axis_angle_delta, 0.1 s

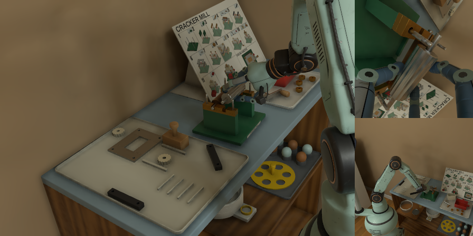R 262 -473 134, 76 -26 -59, 56 -19 80, 46, tips 0 -26 148, 27 19 147, -28 18 147. Base. Camera 113 622 713, 25 -82 -52, -97 -24 -9

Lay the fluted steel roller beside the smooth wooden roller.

position: -0.1 0.0 -0.3; rotation: -0.82 -0.35 0.45 1.1; gripper: 3.1; thumb: 0.0 3.5 -2.0; index: -1.1 -2.4 -0.8; middle: 1.2 -2.4 -0.9
base: 0.0 0.0 0.0
